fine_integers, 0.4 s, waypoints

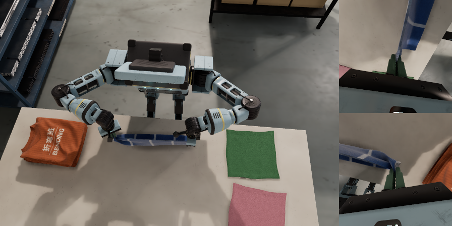R 423 -230 1007, 3 -1 -100, 53 -85 2, 4. L 422 212 1007, 4 0 -100, -100 0 -4, 3. Base. Camera 962 190 2418, -45 -7 -89, -11 99 -3
42320,-22954,100680,30047,8648,426,411,42205,21235,100723,-21985,22091,-422,274,0,0,0

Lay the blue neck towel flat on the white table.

54380,-22835,89991,30228,8716,-110,0,54300,21194,89873,-22189,22301,-45,0,-4,-12,0
